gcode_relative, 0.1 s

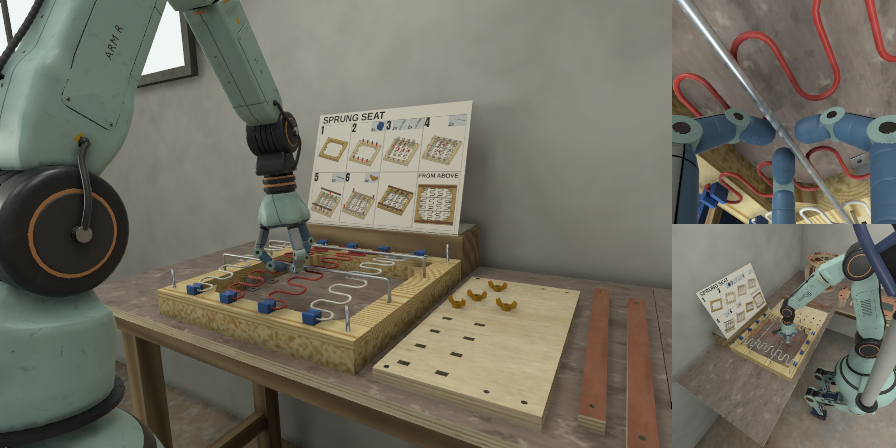R 373 44 60, 4 -6 -100, 50 -86 7, 18, tips 0 -16 131, 15 9 132, -15 9 133. Base. Camera -200 -458 283, 81 56 -18, 56 -83 -4

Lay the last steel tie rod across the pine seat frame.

G91 G1 X0.1 Y-0.1 Z3.4 A0.0 B0.0 C0.0 S20.7
M100 (middle) 1.0 -0.2 -0.3
